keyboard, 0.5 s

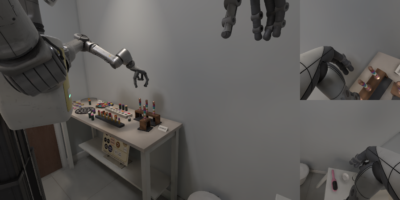R 199 -40 359, 0 100 0, 91 0 42, 104, tips 9 -10 133, 25 112 135, 7 113 135, -11 113 131. L -69 206 1112, 0 100 0, -88 0 -48, 53, tips 13 -16 134, 26 -85 136, 7 -85 136, -11 -44 72. Base. Camera 1298, -1 27 96, 100 2 0

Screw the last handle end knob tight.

esc
